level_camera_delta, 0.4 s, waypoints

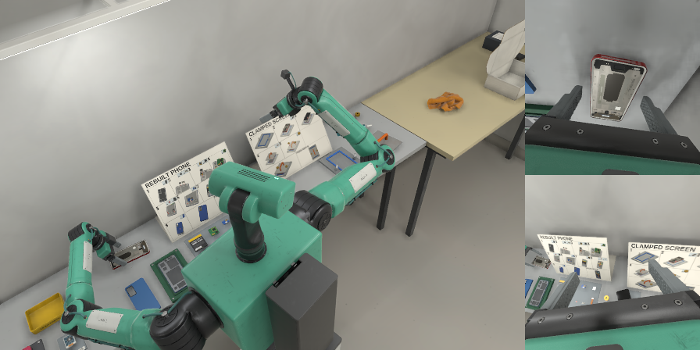R -45 882 1197, -63 65 43, 59 5 80, 110. L -709 1327 915, 33 93 17, -47 0 88, 93. Base. Camera 1357, -7 71 70, 100 9 0

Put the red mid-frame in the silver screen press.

R500500500500500500500 L500511500500500500500 B500500500
